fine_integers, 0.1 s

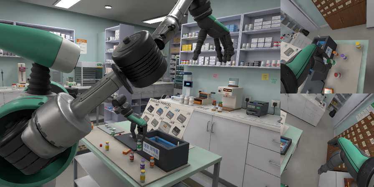R 568 -135 556, 0 0 -100, 100 0 0, 96, tips 15 -12 123, 21 106 124, 4 106 125, -13 107 122, -28 104 102. L 455 188 146, 4 -2 -100, -87 50 -4, 6, tips 15 -31 124, 16 -59 125, 7 -44 69, -9 -40 61, -21 -39 55. Base. Camera 96 -665 523, 38 91 -15, 93 -38 4
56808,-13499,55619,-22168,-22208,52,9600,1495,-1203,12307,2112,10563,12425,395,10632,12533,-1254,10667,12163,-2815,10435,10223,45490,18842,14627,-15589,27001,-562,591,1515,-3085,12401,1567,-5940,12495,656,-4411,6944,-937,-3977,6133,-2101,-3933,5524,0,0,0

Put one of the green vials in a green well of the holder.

56828,-13508,55605,-22166,-22206,51,9600,1492,-1200,12307,2112,10562,12425,393,10631,12533,-1256,10666,12164,-2816,10434,10224,47697,19261,19796,-14285,27726,-1009,0,1616,-4170,12111,1684,-4945,12217,656,-4411,6644,-937,-3977,5833,-2101,-4033,5324,-2,6,-2
